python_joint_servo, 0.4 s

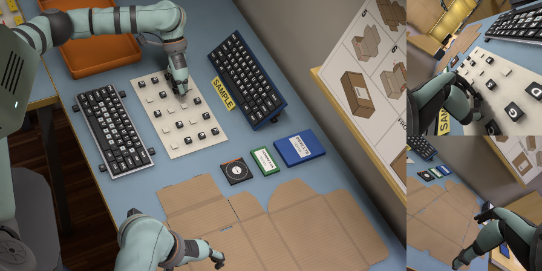R joints 71 96 -38 139 -132 92 -140, 445 -260 202, 0 0 -100, 100 0 0, 81, tips 13 -10 103, 18 89 104, 3 90 105. L joints 51 58 -25 71 128 -97 -41, 569 329 10, 1 0 -100, -18 98 0, 6, tips 14 -25 90, 15 -50 91, 6 -37 59. Torso joints 161. Base. Camera 238 -795 1393, 21 56 -80, 96 -26 7
right.servo_j([1.232, 1.681, -0.656, 2.419, -2.296, 1.606, -2.449])
right.gripper.move(0.081)
right.move_thumb(0.013, -0.010, 0.103)
right.move_index(0.018, 0.089, 0.104)
right.move_middle(0.003, 0.090, 0.105)
left.servo_j([0.890, 1.014, -0.434, 1.244, 2.231, -1.694, -0.713])
left.gripper.move(0.006)
left.move_thumb(0.014, -0.025, 0.090)
left.move_index(0.015, -0.050, 0.091)
left.move_middle(0.006, -0.037, 0.059)
torso.move(0.161)
base.move(0.000, 0.000, 0.000)

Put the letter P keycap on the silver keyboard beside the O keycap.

right.servo_j([1.232, 1.683, -0.655, 2.420, -2.295, 1.605, -2.448])
left.servo_j([0.875, 1.055, -0.430, 1.349, 2.247, -1.682, -0.640])
left.gripper.move(0.002)
left.move_thumb(0.014, -0.028, 0.089)
left.move_index(0.015, -0.047, 0.090)
left.move_middle(0.006, -0.037, 0.058)
